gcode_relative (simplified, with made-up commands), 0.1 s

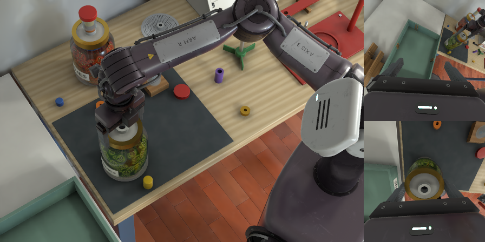R 530 15 175, 0 0 -100, -19 -98 0, 96. L 261 418 353, 63 -27 -73, -13 -96 25, 110. Base. Camera 42 554 1433, 26 -44 -86, -82 -57 4

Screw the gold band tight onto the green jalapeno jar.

T1 G91 G1 X0.0 Y0.0 Z-0.6 A-0.1 B0.1 C-2.0 S84.7
